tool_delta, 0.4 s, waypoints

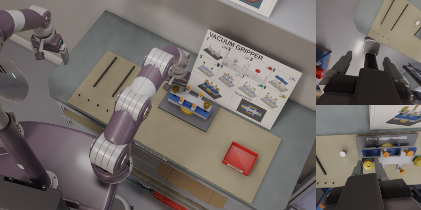R 123 1512 882, 0 100 -1, 93 0 -37, 36. L -348 1257 858, 0 100 0, 97 0 -25, 94. Base. Camera 1627, 3 88 47, 100 -3 0

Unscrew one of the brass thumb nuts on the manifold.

R500499500500500605500 L500500500 B500500500
